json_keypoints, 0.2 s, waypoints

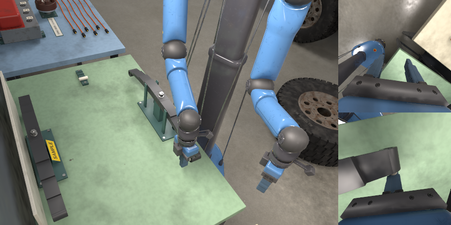R 402 131 889, 4 10 -99, 41 91 10, 0. L 350 411 992, 0 1 -100, 100 0 0, 58. Base. Camera 977 365 1775, -61 -35 -71, -59 80 10
{"right": {"points": [397.7, 119.5, 1008.2, 398.0, 122.0, 887.8, 406.3, 140.1, 889.9]}, "left": {"points": [350.6, 410.2, 1112.3, 389.0, 411.0, 992.2, 311.1, 410.9, 992.5]}, "base": [0.0, 0.0, 0.000]}

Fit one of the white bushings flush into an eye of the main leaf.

{"right": {"points": [390.9, 122.8, 1007.9, 391.2, 125.2, 887.5, 399.5, 143.4, 889.6]}, "left": {"points": [350.4, 410.1, 1112.4, 389.0, 410.9, 992.3, 311.0, 410.8, 992.6]}, "base": [-0.1, 0.1, 0.000]}
